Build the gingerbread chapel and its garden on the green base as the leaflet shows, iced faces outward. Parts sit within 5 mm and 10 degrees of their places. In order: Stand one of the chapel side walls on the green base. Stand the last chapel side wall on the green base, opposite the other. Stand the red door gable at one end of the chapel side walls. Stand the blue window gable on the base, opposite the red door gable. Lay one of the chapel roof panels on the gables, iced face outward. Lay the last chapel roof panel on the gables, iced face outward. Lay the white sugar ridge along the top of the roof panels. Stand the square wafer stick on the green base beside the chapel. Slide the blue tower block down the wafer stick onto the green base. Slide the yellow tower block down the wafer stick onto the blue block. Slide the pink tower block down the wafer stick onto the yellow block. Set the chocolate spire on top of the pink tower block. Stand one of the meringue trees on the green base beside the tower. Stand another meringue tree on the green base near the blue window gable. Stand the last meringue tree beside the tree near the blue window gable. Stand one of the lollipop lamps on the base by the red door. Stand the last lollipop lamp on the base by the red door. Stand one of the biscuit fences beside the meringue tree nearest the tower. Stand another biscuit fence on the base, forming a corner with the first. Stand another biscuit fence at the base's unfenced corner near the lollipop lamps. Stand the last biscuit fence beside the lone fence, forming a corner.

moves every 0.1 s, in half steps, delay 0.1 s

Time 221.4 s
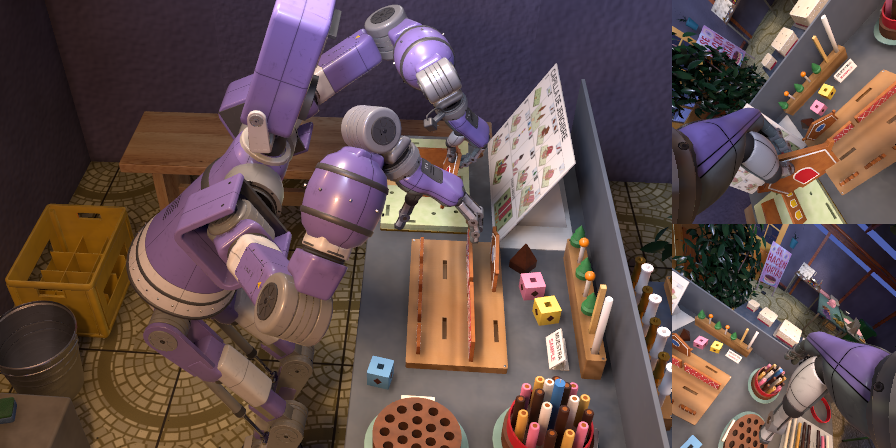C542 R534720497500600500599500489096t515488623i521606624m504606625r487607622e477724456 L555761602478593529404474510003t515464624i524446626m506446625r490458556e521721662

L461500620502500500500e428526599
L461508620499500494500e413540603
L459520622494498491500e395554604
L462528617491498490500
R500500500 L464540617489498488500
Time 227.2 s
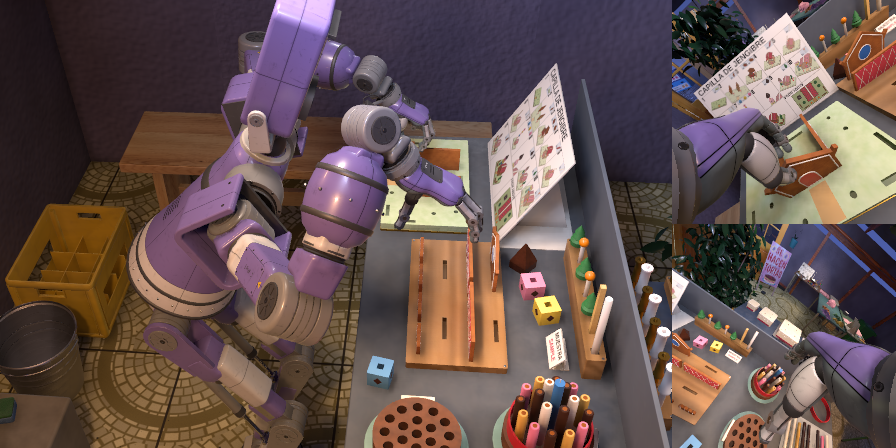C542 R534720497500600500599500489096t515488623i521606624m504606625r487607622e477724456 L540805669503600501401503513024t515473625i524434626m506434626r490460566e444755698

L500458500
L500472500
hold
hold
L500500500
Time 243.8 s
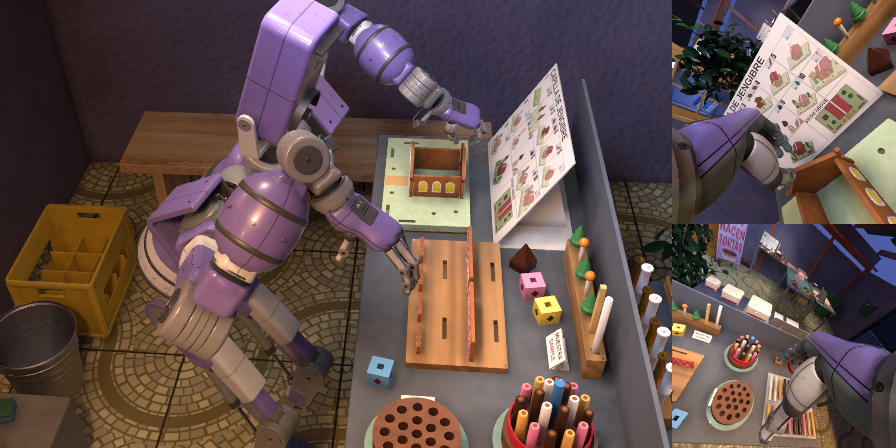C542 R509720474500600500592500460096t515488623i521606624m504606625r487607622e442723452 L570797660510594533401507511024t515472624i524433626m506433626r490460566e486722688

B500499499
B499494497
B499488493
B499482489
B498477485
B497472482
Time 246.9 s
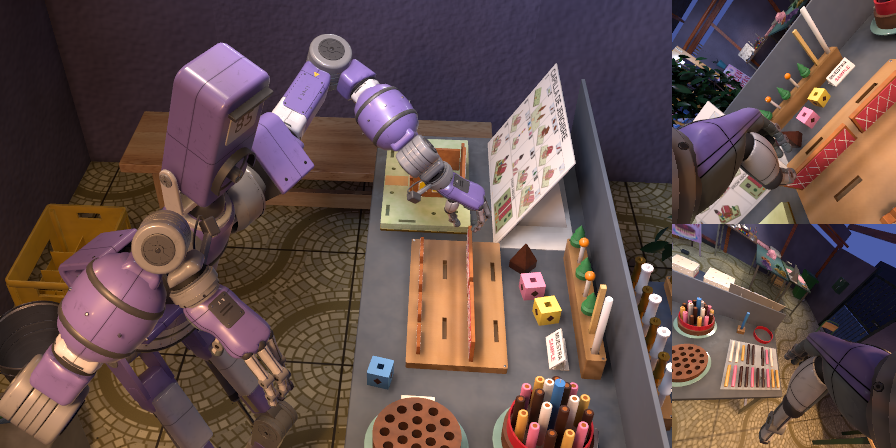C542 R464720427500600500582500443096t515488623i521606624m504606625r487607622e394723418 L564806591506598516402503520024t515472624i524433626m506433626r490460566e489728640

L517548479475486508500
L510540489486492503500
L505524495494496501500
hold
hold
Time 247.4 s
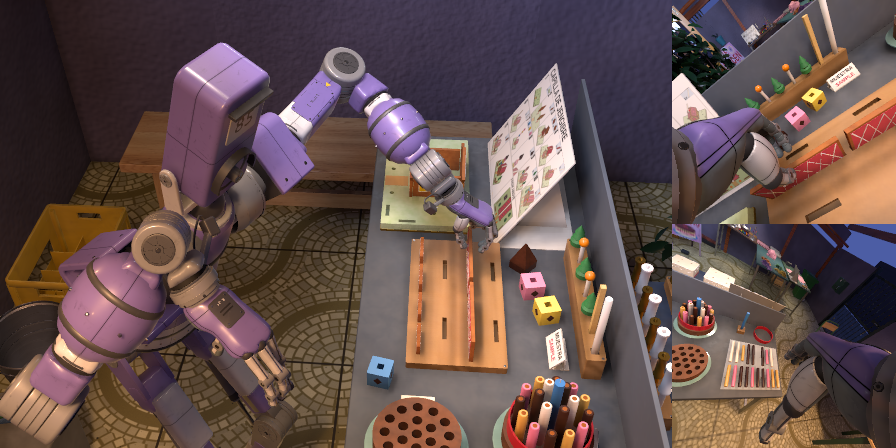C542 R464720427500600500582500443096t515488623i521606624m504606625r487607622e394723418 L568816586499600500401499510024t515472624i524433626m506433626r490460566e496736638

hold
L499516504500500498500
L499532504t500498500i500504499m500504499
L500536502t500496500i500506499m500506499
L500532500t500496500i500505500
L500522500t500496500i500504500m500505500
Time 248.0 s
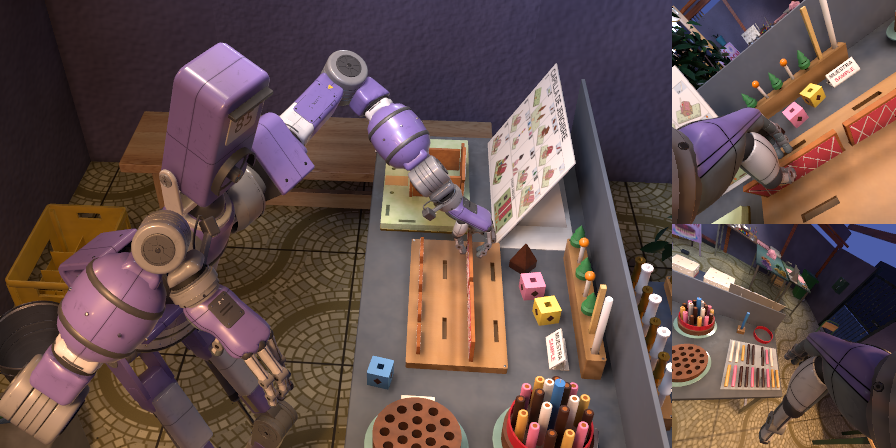C542 R464720427500600500582500443096t515488623i521606624m504606625r487607622e394723418 L568821587500600500401500510019t515471624i524437625m506436625r490460566e497738638

L500510502t500496500i500504500m500504500
Lt500496500i499505500m500504500
Lt500496500m500504500
L500500500t500496500i500504500m500504500
Lt500500501i500505500m500504500
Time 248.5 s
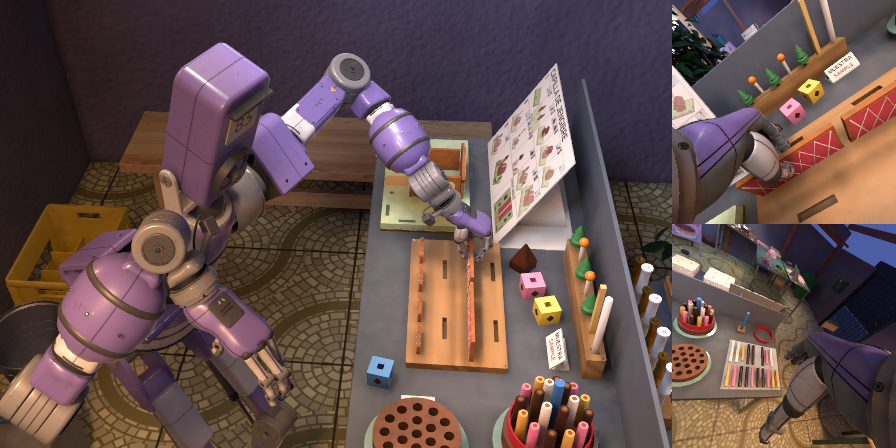C542 R464720427500600500582500443096t515488623i521606624m504606625r487607622e394723418 L567824587500600500401500510007t515465624i524443625m506443625r490460566e498739638

Lt500499500i500502500m500501500
Lt501494498i499501499m500501499r500500499
L500498500t501488496i499502498m500502498r500500497
L500486500t501486495i499504498m500504497
L500468500t501489496i499505498m500505498r500500497
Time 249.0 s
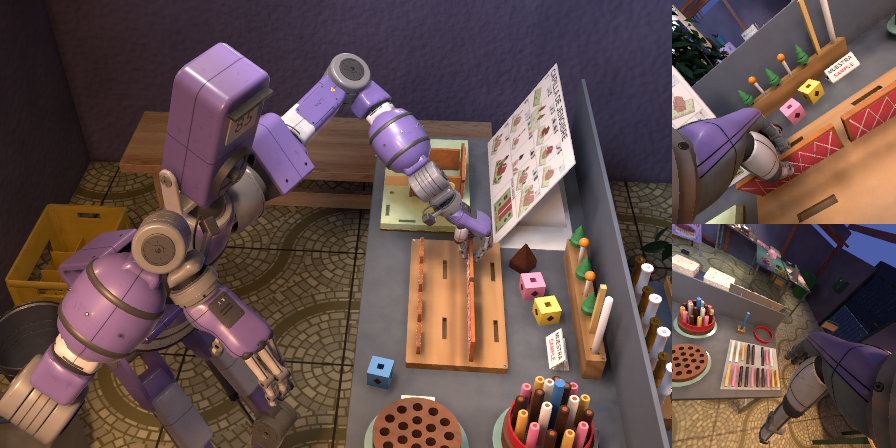C542 R464720427500600500582500443096t515488623i521606624m504606625r487607622e394723418 L567824587500600500401500510004t515464624i524444625m506444625r490460565e498739638

L493452504499502502500i499506498m499506498r500500497
L482442511499506504500
L468430529502514508500r500500497e450444513
L458422546504524515500e438428510
L460428554505534521500r500499497e445432502
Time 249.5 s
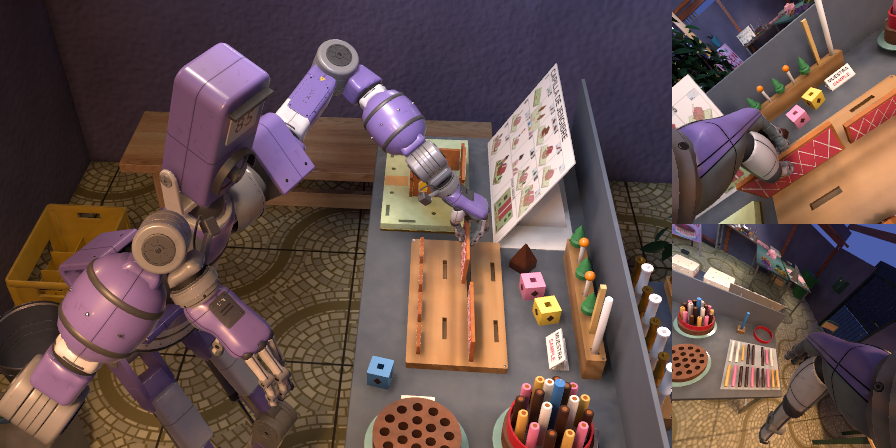C542 R464720427500600500582500443096t515488623i521606624m504606625r487607622e394723418 L564811590497600501401497516003t515463624i524445625m506445625r490460561e490729640

L465436558506542525500e455456501
L470450559508544525500e469488506
L471454563510544524500r500499498
L472462567513544526500
L475466571515544525500
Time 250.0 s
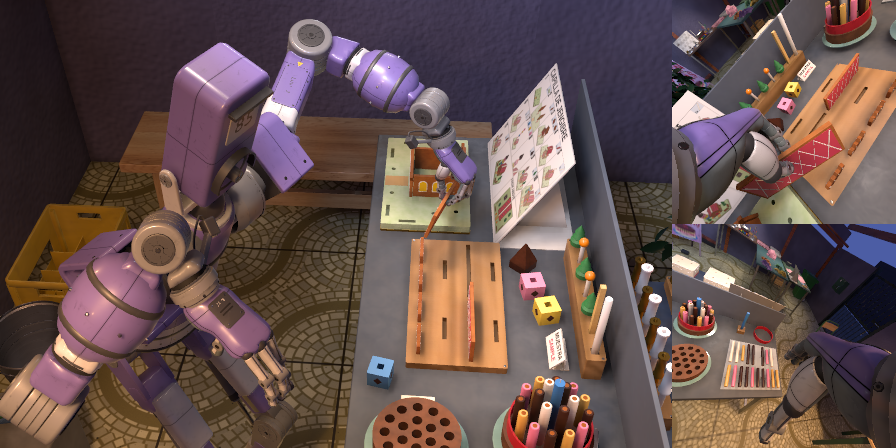C542 R464720427500600500582500443096t515488623i521606624m504606625r487607622e394723418 L553795607479597513416475548003t515463624i524445625m506445625r490459557e479720641

L478474576518544522500
L481480577520544520500
L482484581521546519500
L486490580523544519500
L490496581525542516500
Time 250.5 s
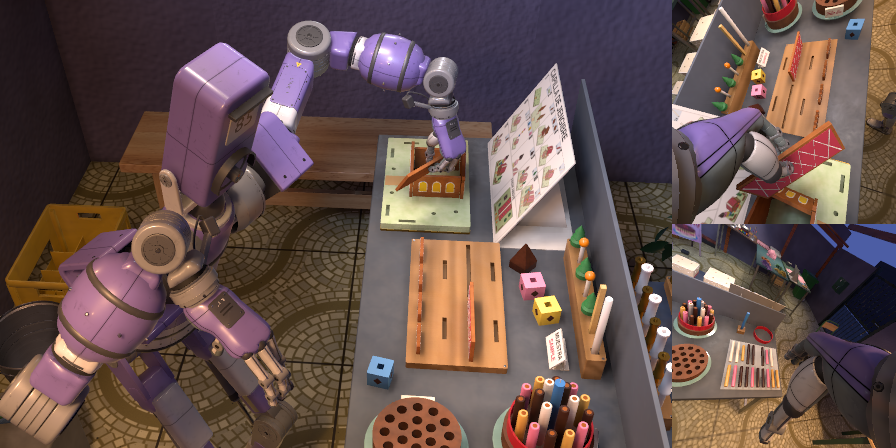C542 R464720427500600500582500443096t515488623i521606624m504606625r487607622e394723418 L547787628472588539448452571003t515463624i524445625m506445625r490458556e479721642

L493502584526544514500
L497508585527544510500
L503516584527544508500
L508524580526544506500
L514532579528542503500
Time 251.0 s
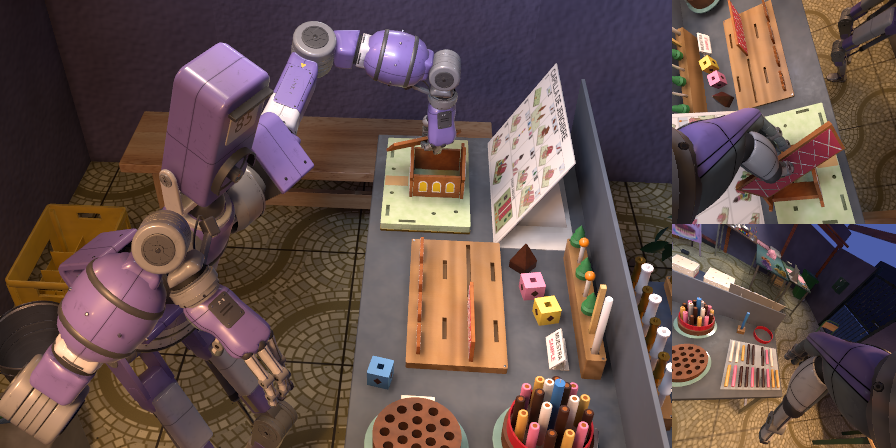C542 R464720427500600500582500443096t515488623i521606624m504606625r487607622e394723418 L546788651485573567484432571003t515463624i524445625m506445625r490458556e482721641

L526546576525538502500
L535558572521532501500
L535560547512520499500
L529552524508510498500
L517532508
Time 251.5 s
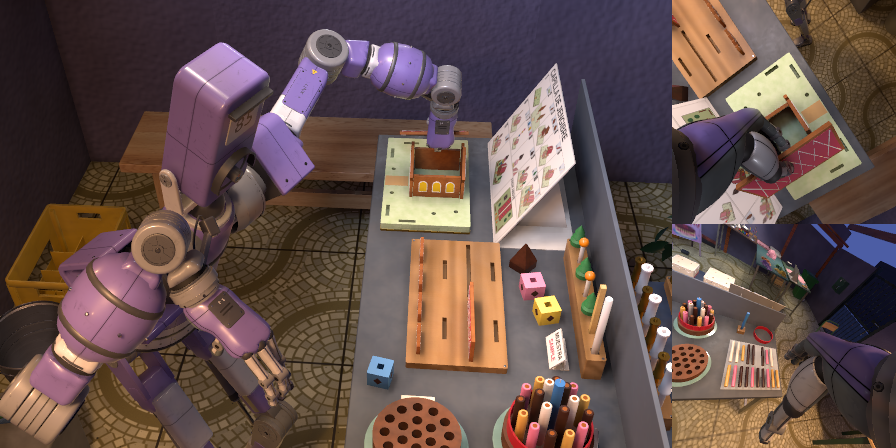C542 R464720427500600500582500443096t515488623i521606624m504606625r487607622e394723418 L555801671507558581506419558003t515463624i524445625m506445625r490458556e489728640

hold
hold
hold
hold
L501504498498500500500
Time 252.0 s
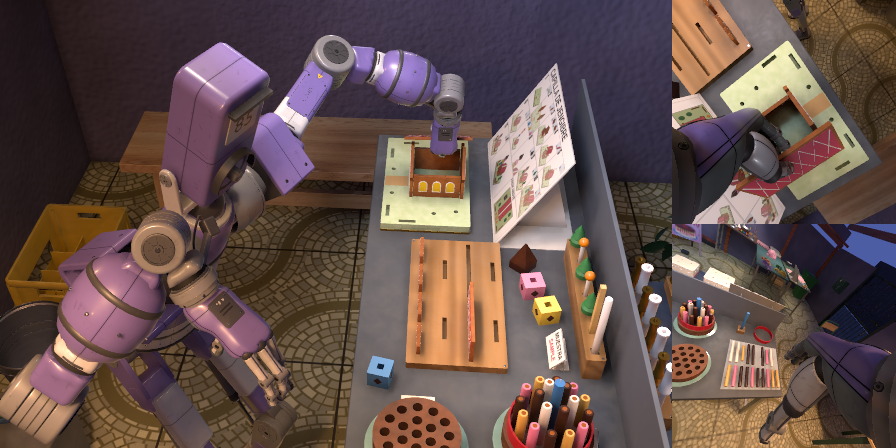C542 R464720427500600500582500443096t515488623i521606624m504606625r487607622e394723418 L556804672508557582506418557003t515463624i524445625m506445625r490458556e490729640

L501506496496502501500
L499508494
L499508494498502500500
L499508496498502500500
L499508496498502500500
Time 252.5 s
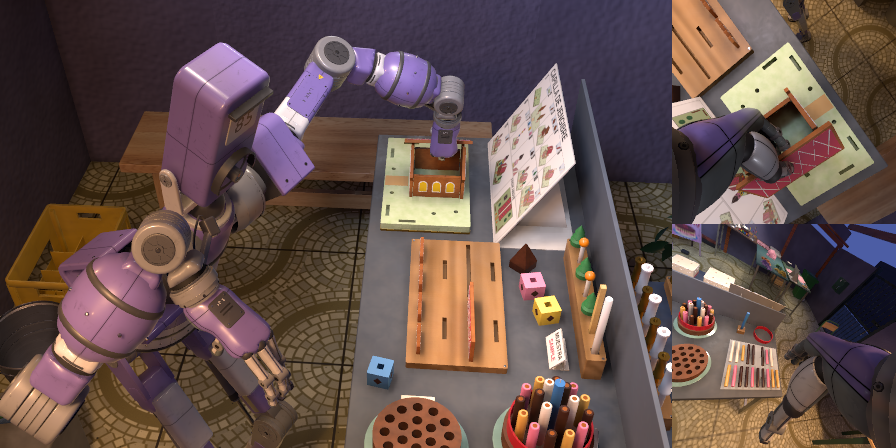C542 R464720427500600500582500443096t515488623i521606624m504606625r487607622e394723418 L556806670509559580507419559003t515463624i524445625m506445625r490458556e490729640

L500508498498502500500
L502506500
L501506504
L501506506
L501504504
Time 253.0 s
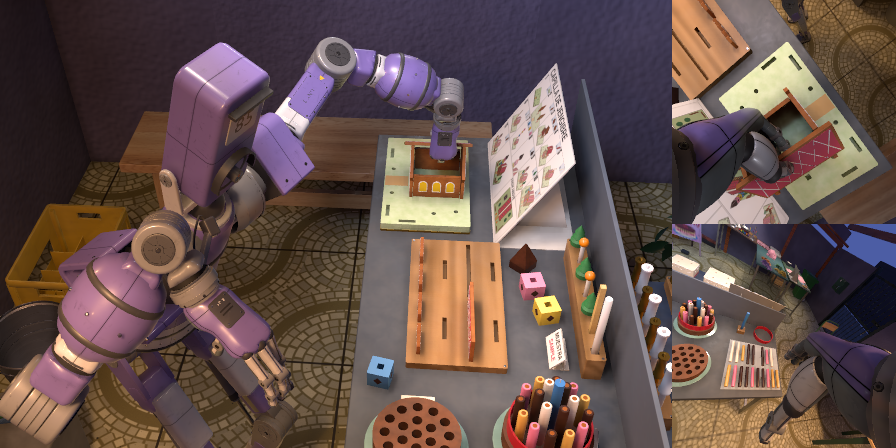C542 R464720427500600500582500443096t515488623i521606624m504606625r487607622e394723418 L556808671510560579508420559003t515463624i524445625m506445625r490458556e490730640

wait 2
Lt500495499i499503499m500503499r500499500
L500498500t500499500i500500501m500501500r500500499
Lt500501500i500499500m500499500r500501500
Lt500501500i500498500m500498500r500501500
Lt500502499i500498499m500497499
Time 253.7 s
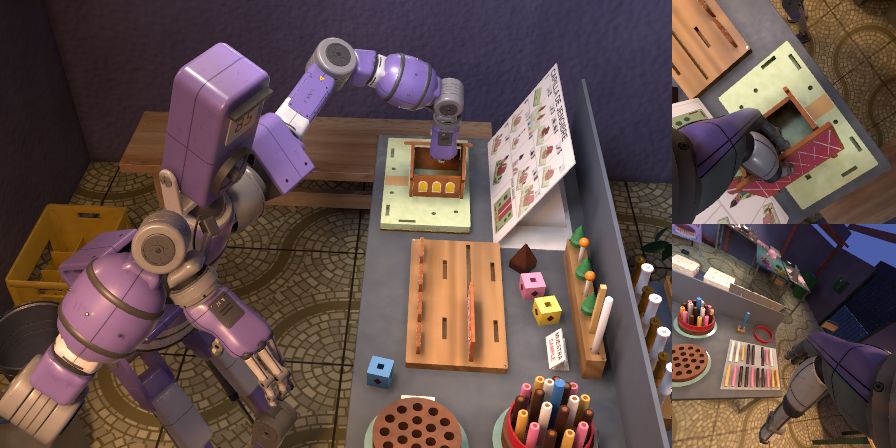C542 R464720427500600500582500443096t515488623i521606624m504606625r487607622e394723418 L556808671510560579508420559006t515465624i524444626m506444626r490458556e491730640

Lt500503500i500497500m500497500
Lt500508500i500492500m500491500r500501504
Lt500506500i500492500r500501505
Lr500501505
Lr500501506
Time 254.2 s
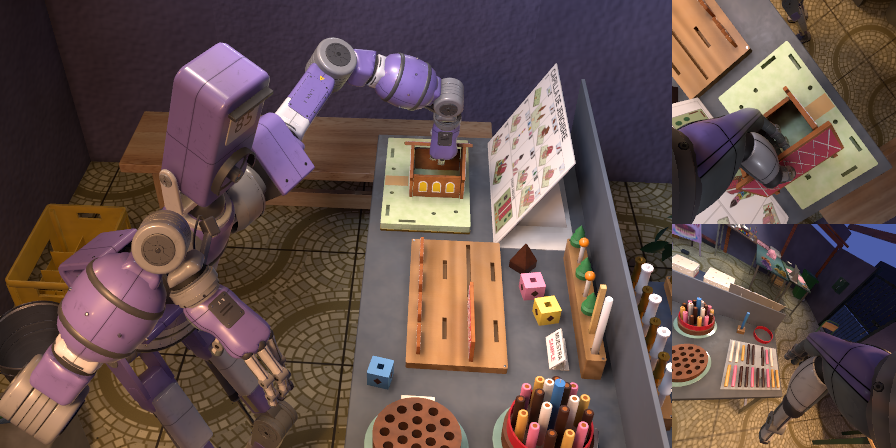C542 R464720427500600500582500443096t515488623i521606624m504606625r487607622e394723418 L556808671510560579508420559020t515471624i524436625m506436625r490459559e491730640

L500498498r500500505
L498486484r500500504
L496474468
L494464460
L493456458
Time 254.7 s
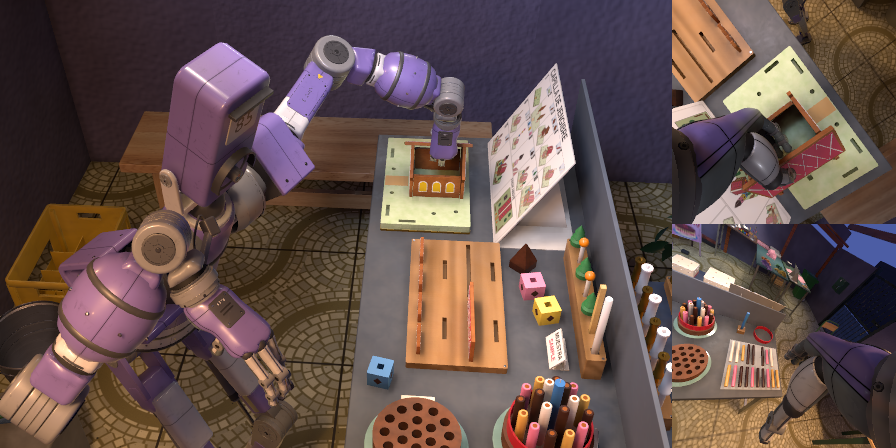C542 R464720427500600500582500443096t515488623i521606624m504606625r487607622e394723418 L556805667510560579508420560023t515472624i524434625m506434625r490460566e489729640

L496444468
L497442482
L498464492
L500486498
hold
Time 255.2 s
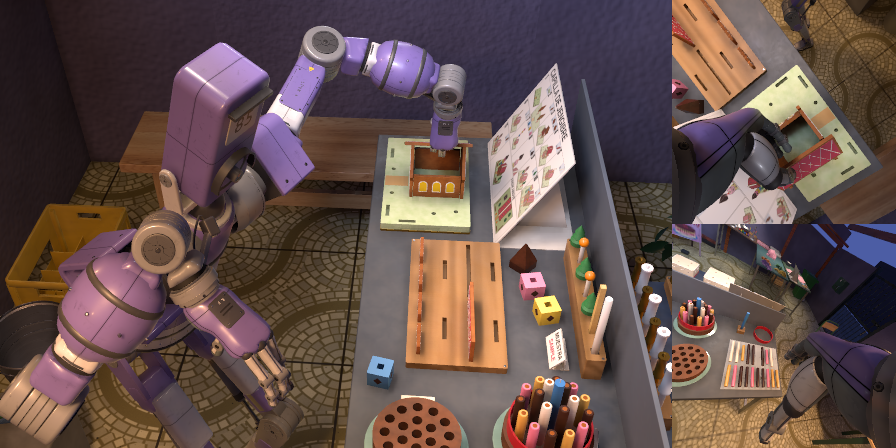C542 R464720427500600500582500443096t515488623i521606624m504606625r487607622e394723418 L554792660510560579508420559023t515472624i524434625m506434625r490460566e486723640

hold
B499501500
B494505500
B486512500
B476521499
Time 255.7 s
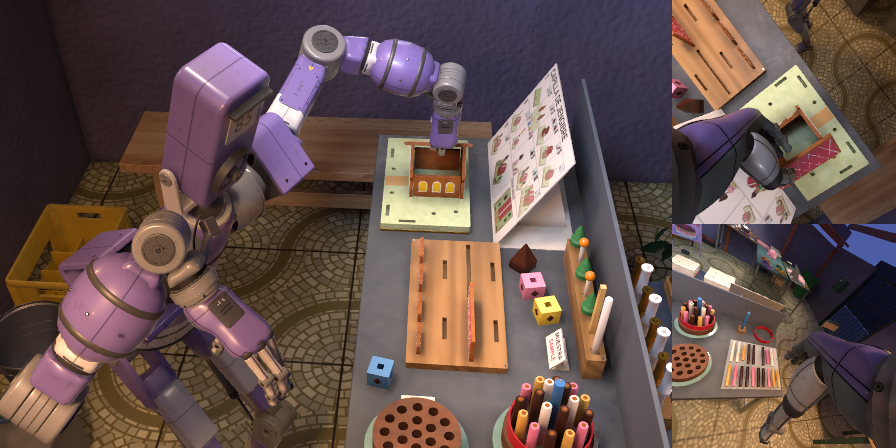C542 R464721428500600500582500443096t515488623i521606624m504606625r487607622e394723419 L554792662510560580508420559023t515472624i524434625m506434625r490460566e485723641

B469527499
B466529499
B469526500
B474522500
B483515500
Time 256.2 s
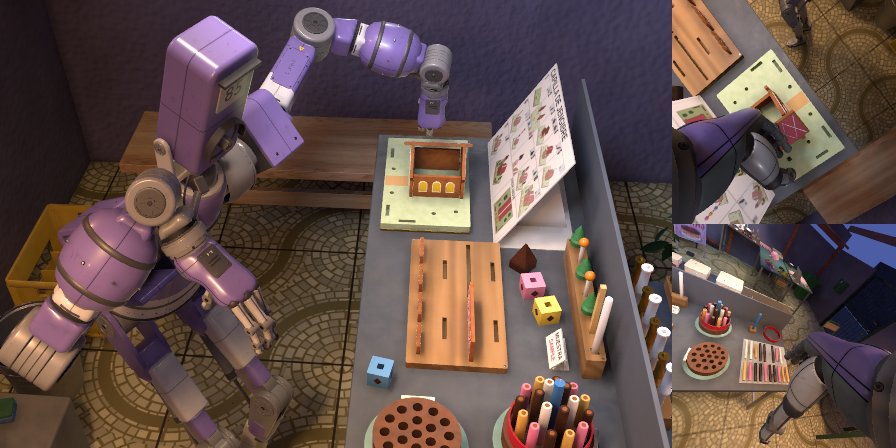C542 R457720450500600500582500443096t515488623i521606624m504606625r487607622e388723439 L549792683510560579508420560023t515472624i524434625m506434625r490460566e480723661

hold
hold
hold
hold
hold
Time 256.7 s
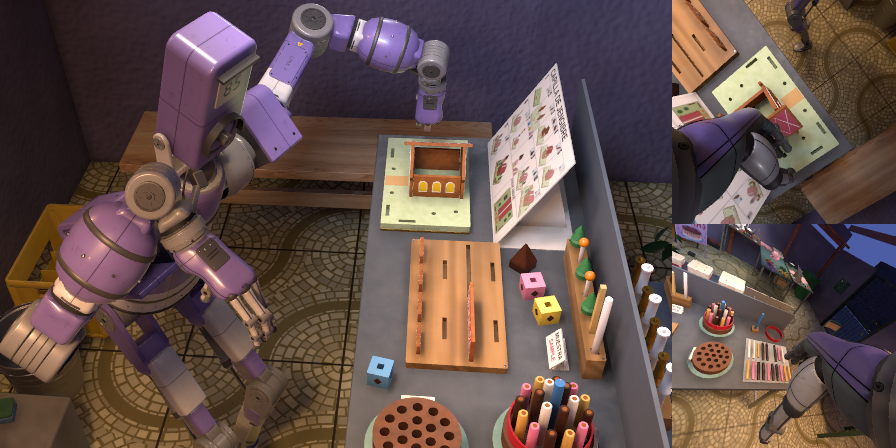C542 R457721452500600500582500443096t515488623i521606624m504606625r487607622e387723444 L548792686510560579508420559023t515472624i524434625m506434625r490460566e479723666

hold
hold
hold
hold
hold
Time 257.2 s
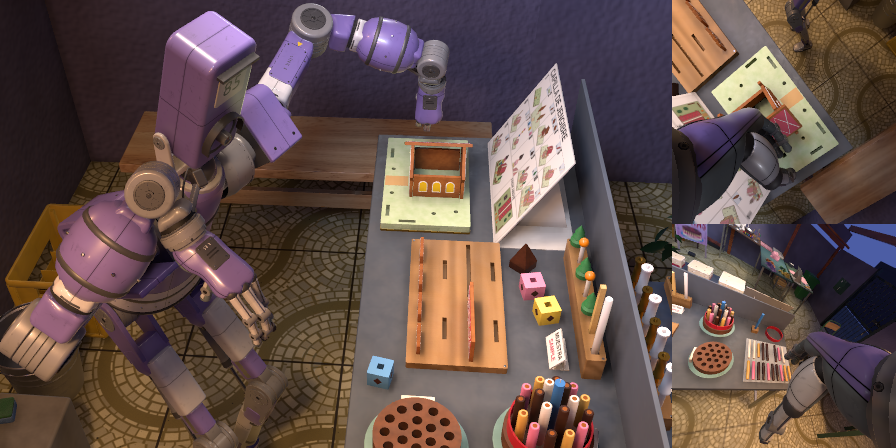C542 R457720453500600500582500443096t515488623i521606624m504606625r487607622e387723444 L548792686510560579508420559023t515472624i524434625m506434625r490460566e479723666

L490478494
L481452482
L473428459
L469420438
L472430414
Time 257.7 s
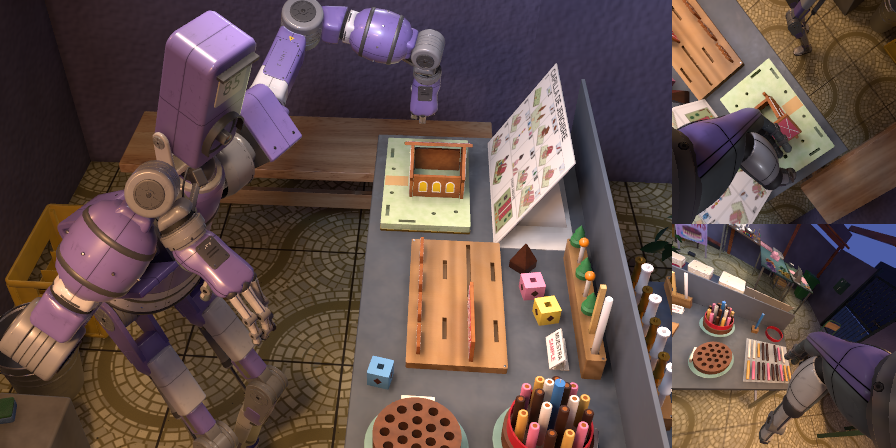C542 R457720453500600500582500443096t515488623i521606624m504606625r487607622e387723444 L544781680511560579508420559023t515472624i524434625m506434625r490460566e475719666

L477448396
L487468386
L496486381499496502500
L504504379495486505500
L511514382490472509500
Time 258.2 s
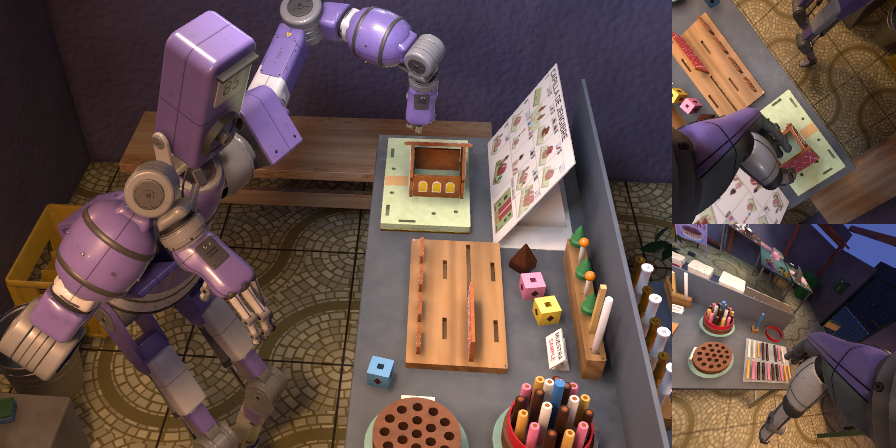C542 R457720453500600500582500443096t515488623i521606624m504606625r487607622e387723444 L539771651508560579508420560023t515472624i524434625m506434625r490460566e476714663

L518522394483456515500
L521526412478442518500e583554468
L520528427474436519500e560536470
L521528437472438518500e542516473
L522530441469440516500
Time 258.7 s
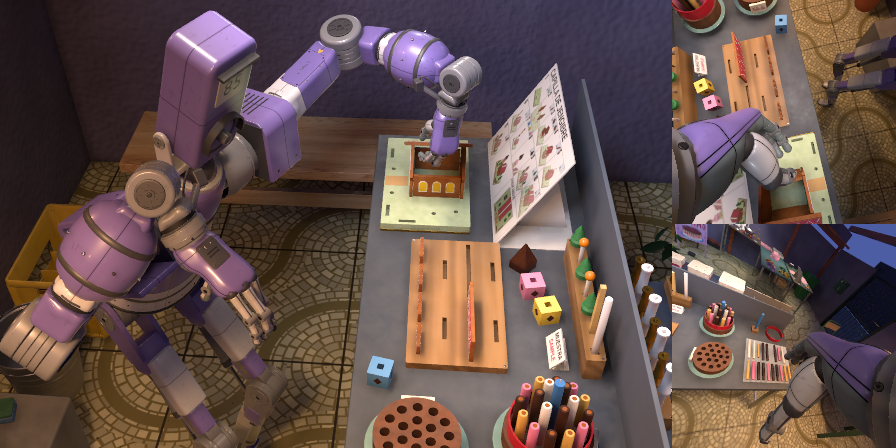C542 R457720453500600500582500443096t515488623i521606624m504606625r487607622e387723444 L543777625465571561487432572023t515472624i524434625m506434625r490460566e498725656

L522532443471442514500
L523534445468442512500
L521536447468442510500
L521540447465442509500
L522542449465444507500
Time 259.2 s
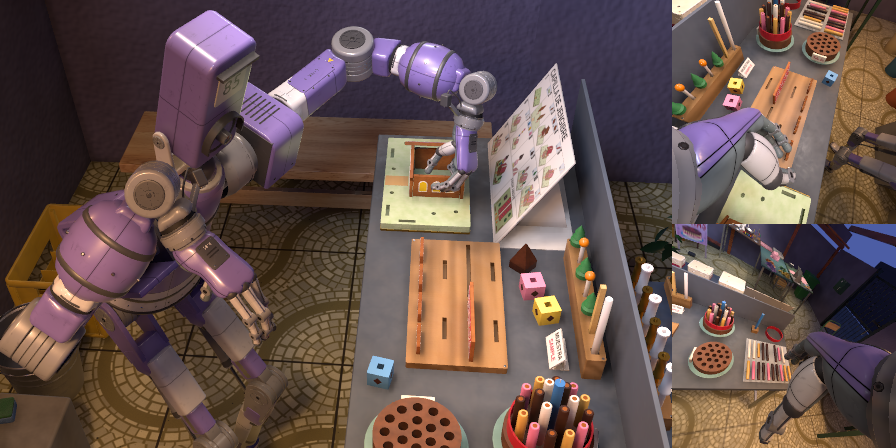C542 R457720453500600500582500443096t515488623i521606624m504606625r487607622e387723444 L547786608435575510454450573023t515472624i524434625m506434625r490460566e503731653

L521544451464446505500
L520546449464448503500e467664523
L521548447463450499500e463646508
L521550451462450497500
L519550454462450495500
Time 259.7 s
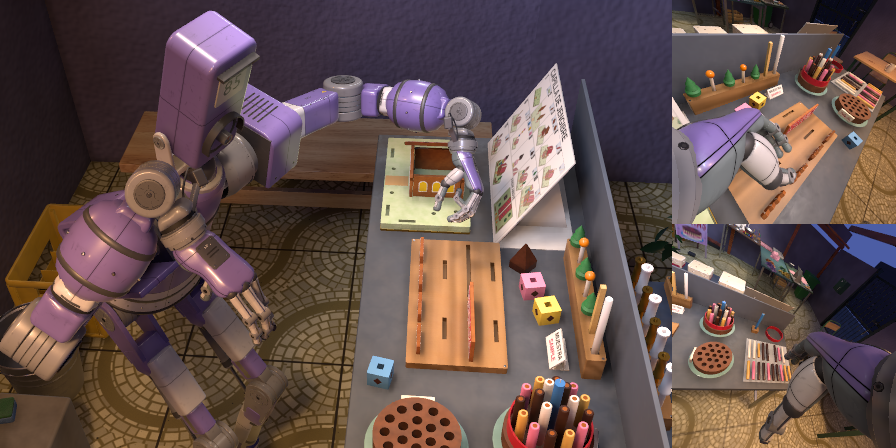C542 R457720453500600500582500443096t515488623i521606624m504606625r487607622e387724444 L553798592441566454423470556023t515472624i524434625m506434625r490460566e497764659

L518552458463452493500
L518556458465454491500
L522558455466456488500
L526570448467458486500
L529576445471464485500
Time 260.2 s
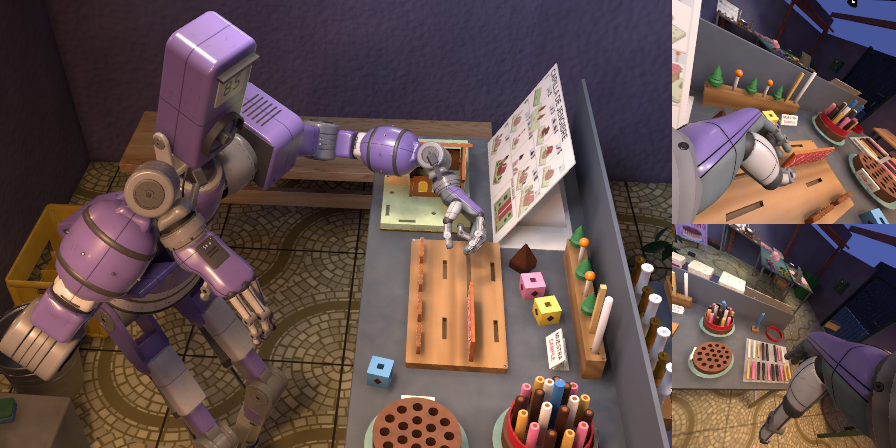C542 R457720453500600500582500443096t515488623i521606624m504606625r487607622e387724444 L560812579474547416403491525023t515472624i524434625m506434625r490460566e481791655

L526568450483478490500
L520556458492488494500
L511530477
hold
L500500500500500500500
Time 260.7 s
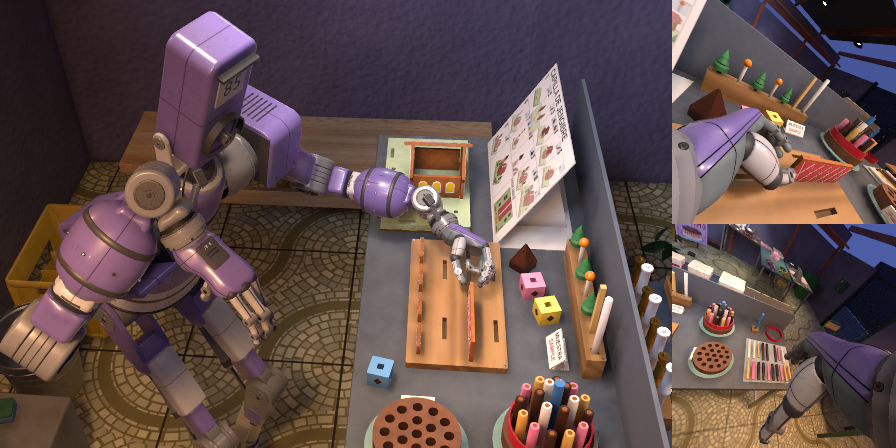C542 R457720453500600500582500443096t515488623i521606624m504606625r487607622e387724444 L565825568490538408401500511023t515472624i524434625m506434625r490460566e476807642

hold
L501502498
L499506490
L499510480t500499500i500502500m500503500
L497510474t500496500i500504500m500505500
L496510476i500504500
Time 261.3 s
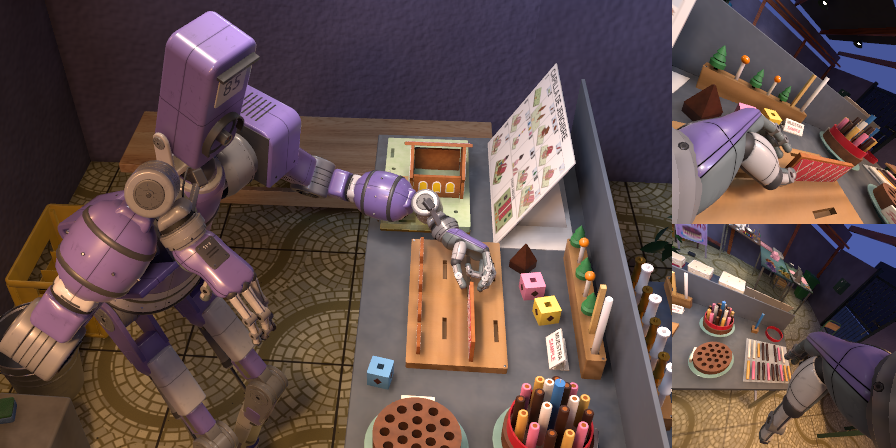C542 R457720453500600500582500443096t515488623i521606624m504606625r487607622e387724444 L565827565490537408401500511022t515472624i524435625m506435625r490460566e477807641

L498508484i500505500m501505500
L500504492t500497500i500505500m501505500
Li500505500m500505500
Lt500497501i500505500m500505500
Lt500497501i500505500m500505500
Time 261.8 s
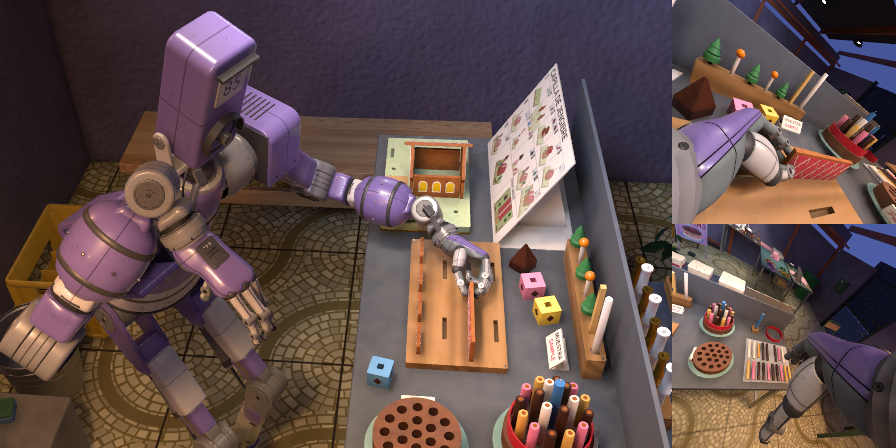C542 R457720453500600500582500443096t515488623i521606624m504606625r487607622e387724444 L565828562490538408401500511009t515467624i524442625m506443625r490460566e477808639

Lt500496500i500505500m500505500
Lt500499500i500505500m500501500
Lt501491498i499503499m499504498
Lt501483494i498505497m499507496r500500497
Lt502477491i498507496m499509495
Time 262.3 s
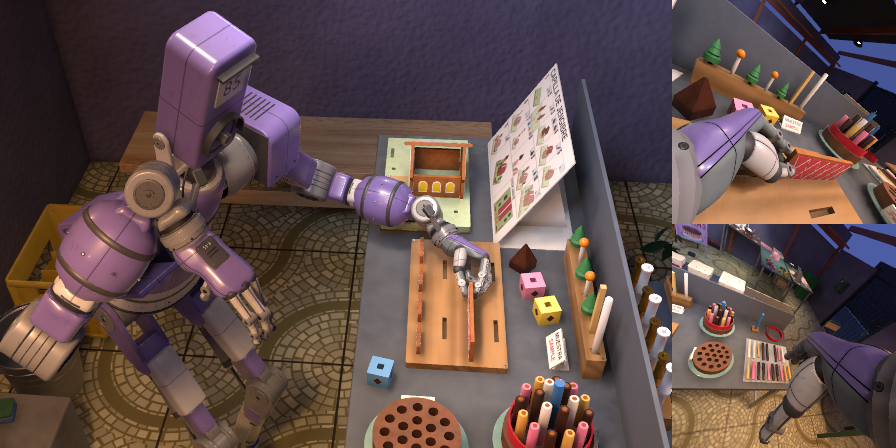C542 R457720453500600500582500443096t515488623i521606624m504606625r487607622e387724444 L565828562490538408401500511004t515466625i524446626m506446626r490460566e477808639

Li498509496r500500497
Li498511496m499511494r500500497
Lt502480493
L500498500r500500497
L500486500
L500470500t502479492m500510495r500499497
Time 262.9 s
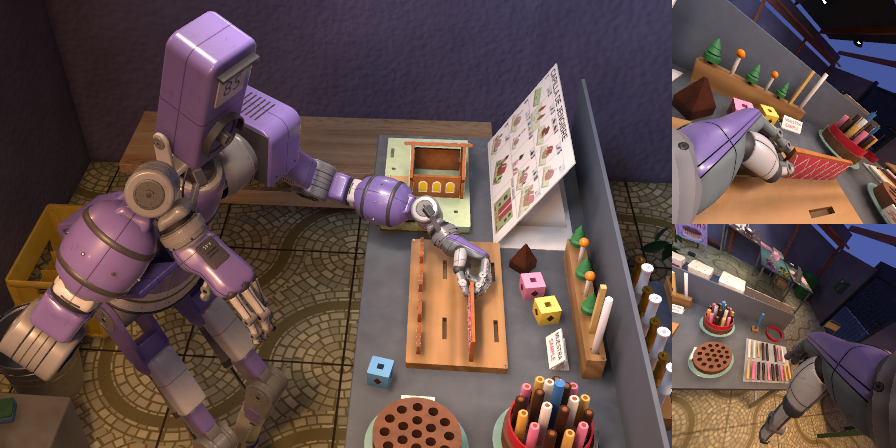C542 R457720453500600500582500443096t515488623i521606624m504606625r487607622e387724444 L565828562490538408401500511002t515464625i524447625m505446625r490460560e477808639

L505454503500498500500
L510444508
L517426525500492506500r500499498
L521412542497484511500
L518406561494474518500
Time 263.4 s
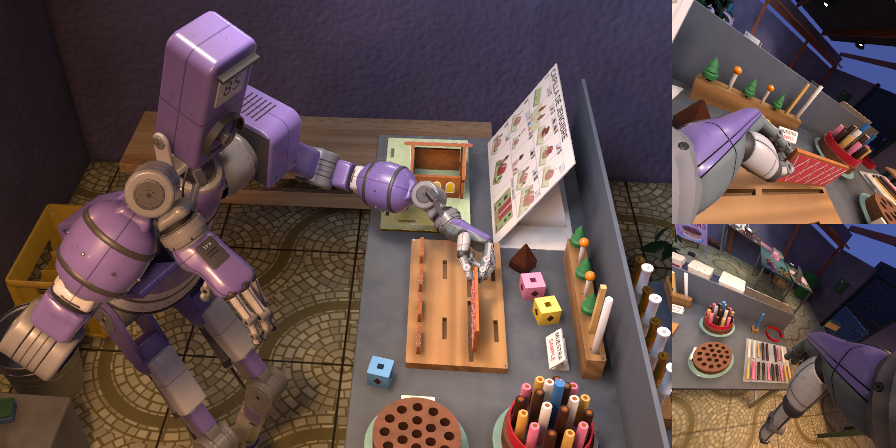C542 R457720453500600500582500443096t515488623i521606624m504606625r487607622e387724444 L567815565492538408400498508002t515464625i524446625m506446625r490459557e480802646

L509416576494466524500r500499499
L501424584490460527500
L494436588487458528500
L486446597484456527500
L480456600484456525500
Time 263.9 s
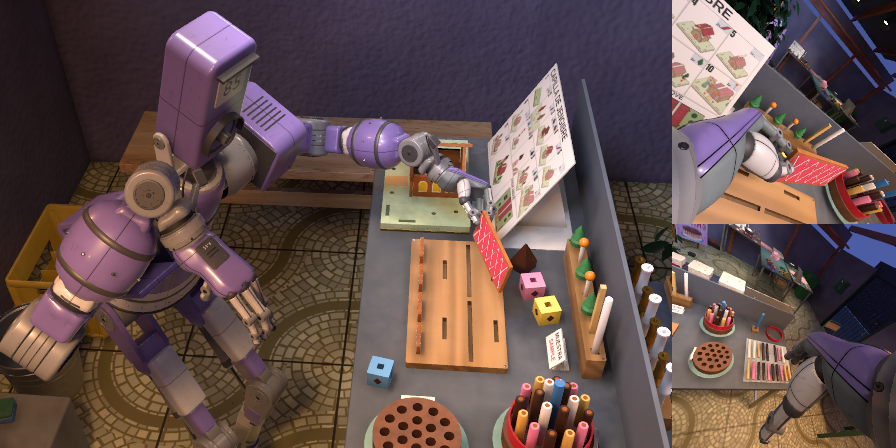C542 R457720453500600500582500443096t515488623i521606624m504606625r487607622e387724444 L570793585515532406406477477002t515464625i524446625m506446625r490457555e474790659

L474466600484456525500
L469472603481456523500
L465482604477456522500
L460490603476454521500
L454498603476454519500
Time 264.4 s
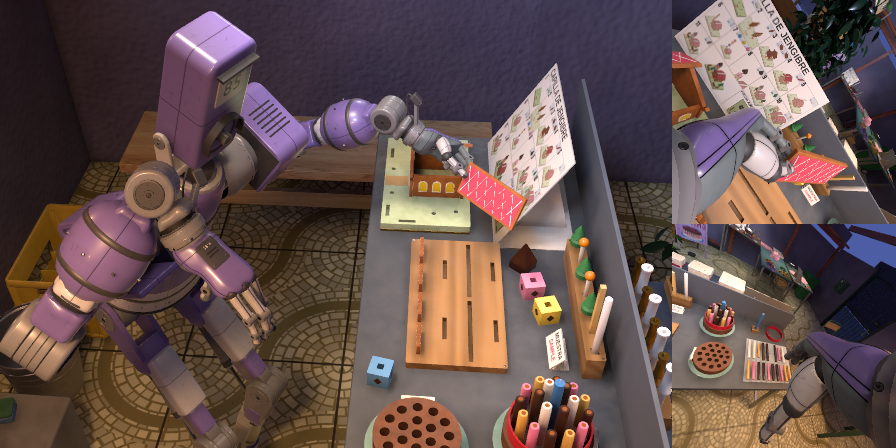C542 R457720453500600500582500443096t515488623i521606624m504606625r487607622e387724444 L564783613546523415429452448002t515464625i524446625m506447625r490457555e459794660

L451506597475456517500
L446516596473454515500
L444526595471454514500
L439538590470454512500
L437548584472456511500e429524458
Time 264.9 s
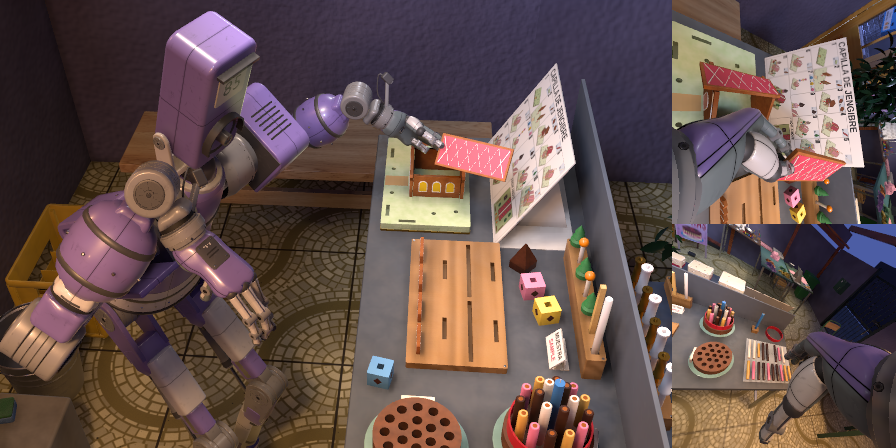C542 R457720453500600500582500443096t515488623i521606624m504606625r487607622e387724444 L551784640576515437463430439002t515464625i524446625m506447625r490457555e442801655

L437562574477462508500e427522451
L438572564483472504500
L449570544490482501500
L465560525494492501500
L482536509
